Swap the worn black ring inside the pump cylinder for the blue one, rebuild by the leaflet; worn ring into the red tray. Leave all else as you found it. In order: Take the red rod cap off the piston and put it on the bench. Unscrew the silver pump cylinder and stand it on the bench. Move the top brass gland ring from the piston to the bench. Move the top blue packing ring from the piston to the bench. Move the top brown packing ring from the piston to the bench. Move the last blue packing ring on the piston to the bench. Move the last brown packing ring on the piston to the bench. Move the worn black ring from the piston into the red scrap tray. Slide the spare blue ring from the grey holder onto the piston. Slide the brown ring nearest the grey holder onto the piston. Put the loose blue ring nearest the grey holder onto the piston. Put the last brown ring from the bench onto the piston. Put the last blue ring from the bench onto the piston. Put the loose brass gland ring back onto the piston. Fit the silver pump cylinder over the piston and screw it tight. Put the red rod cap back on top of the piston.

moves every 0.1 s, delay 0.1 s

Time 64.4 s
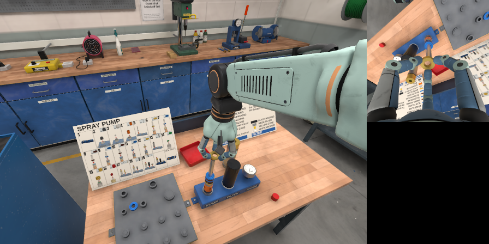C539 R528600335500600500425500566026t500478646i519511646m482510646e549514254

R540500493500506500500
R547501492500507500500
R550501492500507499500i489495495m508494496
R550501492500507499500
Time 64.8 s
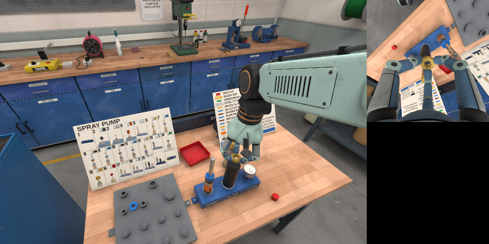C539 R550600331500600500433499574026t500478646i518511646m482510646e552512248

R550502491500507499500
R549504491499507499500
R545512492499508499500i491494496m509495496
R541522494500508499500
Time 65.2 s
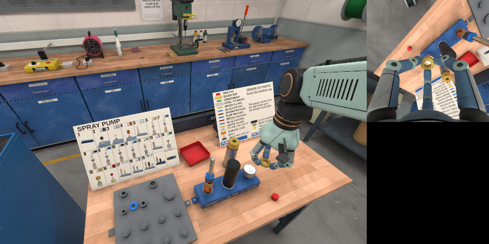C539 R568603328499600500440500580026t500478646i518511646m482510646e554512247

R530534496500508499500
R518544497500508499500
R508549499500507499500
R502549500500506500500
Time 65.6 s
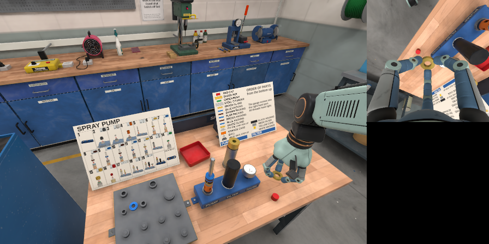C539 R578621326500600500450500587026t500478646i518511646m482510646e557514255

R500549500500506500500
R500550500500506500500
R499550500501506500500
R499549500501506500500
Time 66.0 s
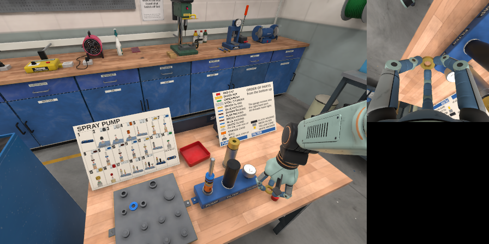C539 R578643326500600500458500591026t500478646i518511646m482510646e560520267

R500546500500506500500
R500543500500505500500
R500534500501504500500
R500522500
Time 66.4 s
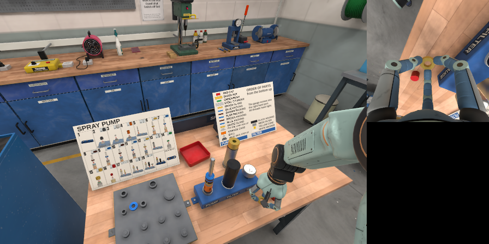C539 R578661326500600500466500594026t500478646i518511646m482510646e563528278

R500513500500501499500
R500509500i491493496m509496497
R500505500500500500500
hold
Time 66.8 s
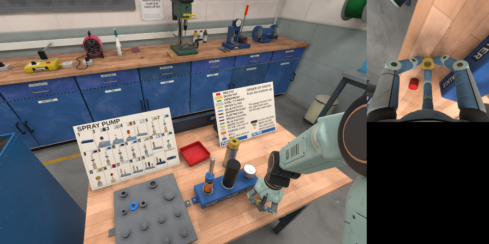C539 R578666326500600500466500594026t500478646i519511646m482510646e563530281

hold
Rt500504499i495497498m504497498
Rt500499500i499500500m500499500
Rt500498500i502501500m498501500
Rt500496500i504502500m497502500
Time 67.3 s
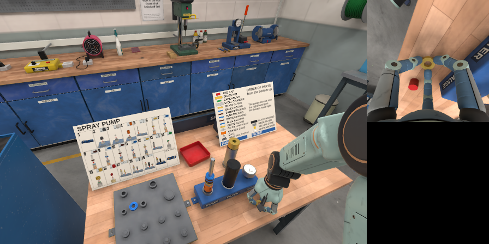C539 R578666326500600500466500594028t500477646i519511646m481510646e563530281

Rt500493500i506504500m493505500
Rt500492500i507504500m492505500
Rt500493500i507504500m494503500
Rt500495500
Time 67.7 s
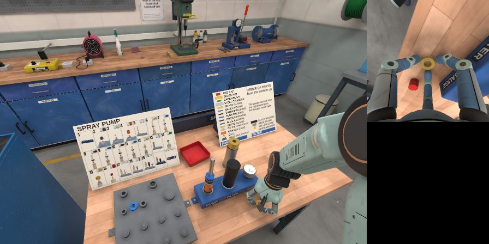C539 R578666326500600500466500594042t500470646i525514646m475515646e563530281

R500496500t500493500i509505500m495503500
R500489500t500495500i509505500
R497478499501499501500t500498500i504502500
R491465497502497502500i499499500
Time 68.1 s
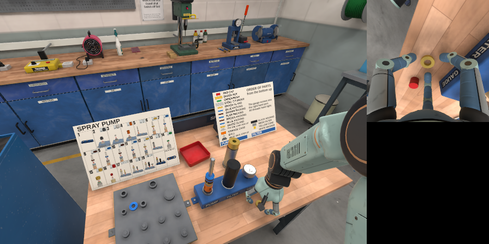C539 R577662326500600500466500594057t500463646i534519646m470517646e562527278

R482459494503493503500
R472461491505488505500
R465465489506485507500
R462466488507485507500
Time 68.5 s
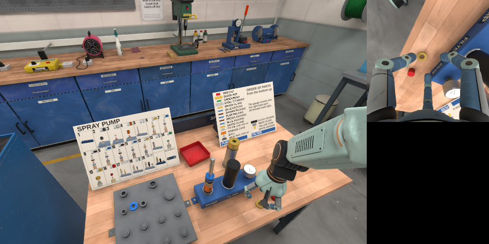C539 R568646323494600506454492589056t500464646i532518646m469518646e557517262

R462466488508485507500
R462467488509485507500
R462468491509485506500
R462470495509486506500
